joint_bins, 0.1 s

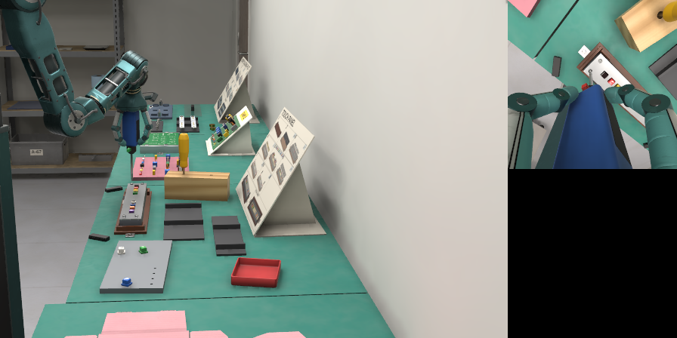R joints -69 13 111 34 -99 134, 162 381 176, 0 0 -100, 62 -79 0, 40, tips 0 -28 151, 21 12 151, -28 16 151. Torso joints 779. Base. Camera 1130 -1434 638, -30 92 -26, 95 31 1

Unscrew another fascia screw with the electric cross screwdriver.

128 127 126 128 130 127 43 128 128 128 128 128 128 128 128 128 128 128 128 128
